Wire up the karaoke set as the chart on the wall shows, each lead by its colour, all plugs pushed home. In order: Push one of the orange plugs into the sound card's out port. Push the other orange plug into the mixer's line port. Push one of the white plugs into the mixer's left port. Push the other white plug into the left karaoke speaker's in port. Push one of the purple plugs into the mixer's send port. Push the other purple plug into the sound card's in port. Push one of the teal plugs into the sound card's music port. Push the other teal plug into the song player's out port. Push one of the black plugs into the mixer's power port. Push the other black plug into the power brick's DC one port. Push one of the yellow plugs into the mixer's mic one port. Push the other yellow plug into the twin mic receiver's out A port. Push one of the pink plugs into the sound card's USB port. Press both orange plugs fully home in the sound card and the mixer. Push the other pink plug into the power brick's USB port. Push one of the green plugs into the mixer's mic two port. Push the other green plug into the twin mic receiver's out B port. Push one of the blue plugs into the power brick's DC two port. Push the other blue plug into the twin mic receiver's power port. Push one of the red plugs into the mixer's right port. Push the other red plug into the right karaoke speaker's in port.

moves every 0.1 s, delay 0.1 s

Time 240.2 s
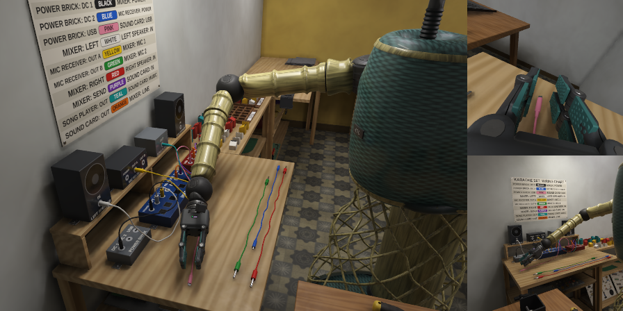C528 R474672429497537407400500503020e499599589

R499515500
R499514500500501500500
R500512500
R501509500
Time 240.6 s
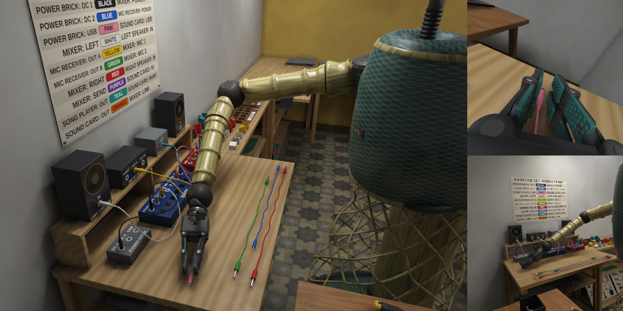C528 R474678429496537407400500504017e500605588

R500506500
R500503500
hold
hold
R500501500500500500483
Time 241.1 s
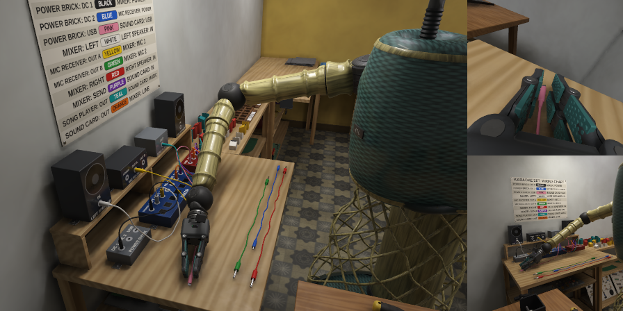C528 R474680429496537407400500504017e501607588

hold
hold
hold
hold
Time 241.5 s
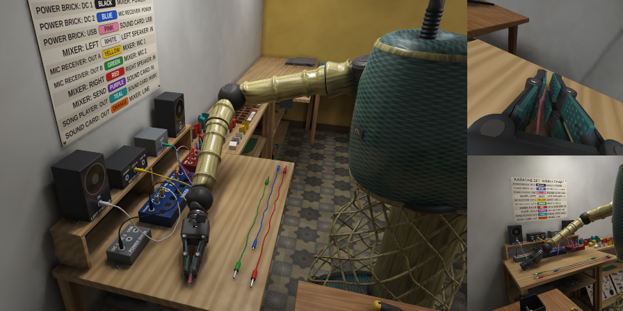C528 R474680429496537407400500504009e501608588

hold
R500489500
R499475501501499501500
R495461505501494505500
R491455509502489510500
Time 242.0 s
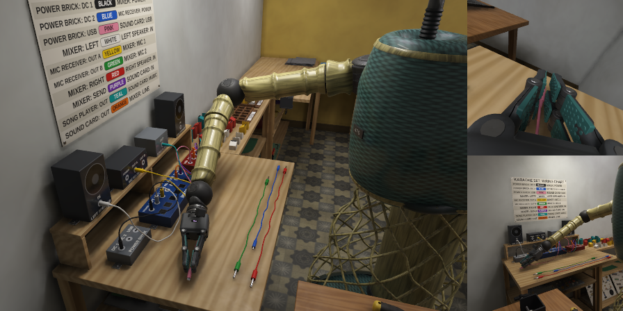C528 R473674429497537407400499503009e500603589

R486457513506485512500e491435496
R484464515510483513500e492431490
R482473517514482514500e495427482
R480479519518483514500e497424471
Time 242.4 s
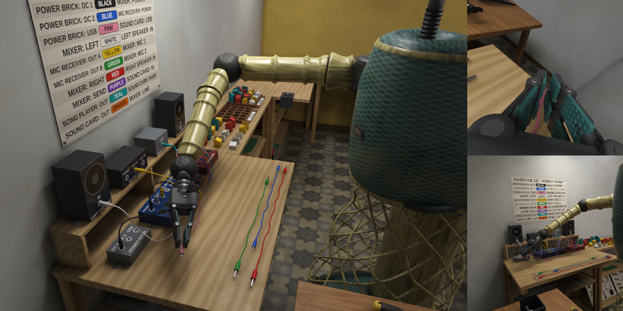C528 R467657435509546412404481481009e497578588

R480485520523484514500e501419460
R480489520526485514500e506418450
R479492519528487514500
R479493519530489514500
